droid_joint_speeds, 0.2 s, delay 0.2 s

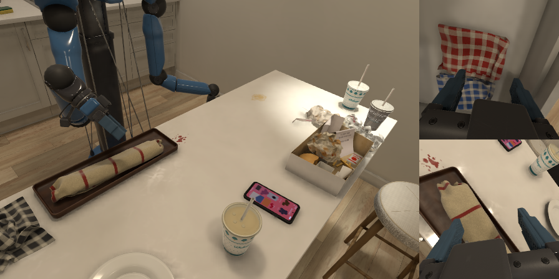R joints 26 27 122 40 -107 -69, 586 -314 1039, 70 34 -63, 71 -45 54, 94. L joints 48 -4 88 2 -82 -139, 303 454 573, 4 0 -100, -100 0 -4, 78. Torso joints 568. Base. Camera 1194 -635 1560, -49 61 -63, 73 68 9

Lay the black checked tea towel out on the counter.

[0.00, 0.00, 0.00, 0.00, 0.00, 0.00, 0.00, -0.14, 0.00, 0.11, 0.07, 0.03, 0.14, 0.05, 0.000, 0.000, 0.000, 0.00]
